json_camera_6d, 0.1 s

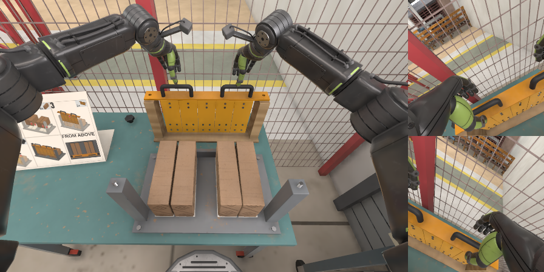R 118 -207 634, -16 63 76, 1 -77 64, 55, tips 15 12 124, 21 82 125, 4 82 125, -12 82 121, -28 84 109. L -98 -217 630, 18 63 76, 0 77 -64, 55, tips 15 -12 124, 21 -82 125, 4 -82 125, -12 -82 122, -27 -85 109. Base. Head 0 50. Camera 680, 0 -64 -77
{"right": {"position": [0.118, -0.207, 0.634], "rotation": [-0.987, -0.109, -0.118, 0.009, -0.769, 0.640], "gripper": 0.055, "thumb": [0.015, 0.012, 0.124], "index": [0.021, 0.082, 0.125], "middle": [0.004, 0.082, 0.125], "ring": [-0.012, 0.082, 0.121], "little": [-0.028, 0.084, 0.109]}, "left": {"position": [-0.098, -0.217, 0.630], "rotation": [0.984, -0.109, -0.138, -0.004, 0.772, -0.635], "gripper": 0.055, "thumb": [0.015, -0.012, 0.124], "index": [0.021, -0.082, 0.125], "middle": [0.004, -0.082, 0.125], "ring": [-0.012, -0.082, 0.122], "little": [-0.027, -0.085, 0.109]}, "base": [0.000, 0.000, 0.000], "head": [0.000, 0.872]}

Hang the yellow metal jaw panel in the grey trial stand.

{"right": {"position": [0.117, -0.203, 0.639], "rotation": [-0.987, -0.109, -0.117, 0.009, -0.768, 0.640], "gripper": 0.055, "thumb": [0.015, 0.012, 0.124], "index": [0.021, 0.082, 0.125], "middle": [0.004, 0.082, 0.125], "ring": [-0.012, 0.082, 0.121], "little": [-0.028, 0.085, 0.110]}, "left": {"position": [-0.098, -0.213, 0.635], "rotation": [0.984, -0.110, -0.139, -0.004, 0.771, -0.636], "gripper": 0.055, "thumb": [0.015, -0.012, 0.124], "index": [0.021, -0.082, 0.125], "middle": [0.004, -0.081, 0.125], "ring": [-0.012, -0.083, 0.122], "little": [-0.027, -0.085, 0.109]}, "base": [0.000, 0.000, 0.000], "head": [0.001, 0.872]}
